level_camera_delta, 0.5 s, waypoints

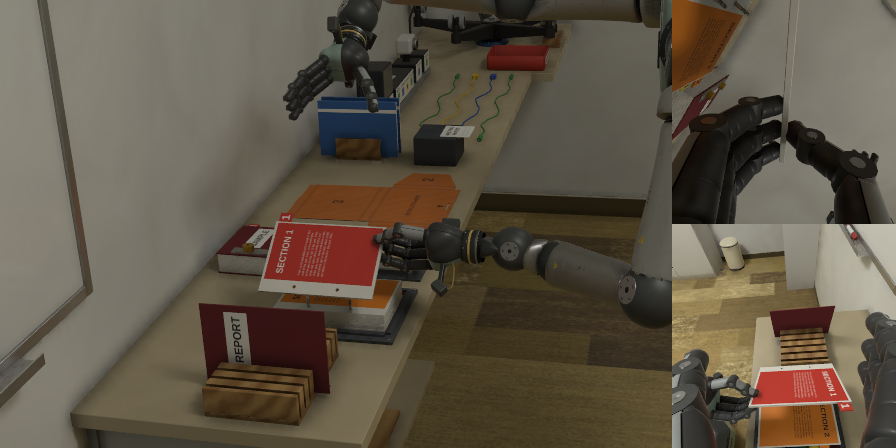R -41 545 1899, -24 48 -85, -96 1 27, 126, tips 0 -75 145, 23 74 147, 0 74 147, -23 74 147. L 36 790 1843, -95 2 32, -20 -83 -53, 0, tips 0 9 144, 23 -8 145, 0 -7 146, -23 -7 146. Base. Camera 956, -2 38 93, 100 6 0

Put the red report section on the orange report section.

R500500501i500500500m500500500r500500500 L525550556451496518500t500471481i500515493m500517492r500515492 B500500500
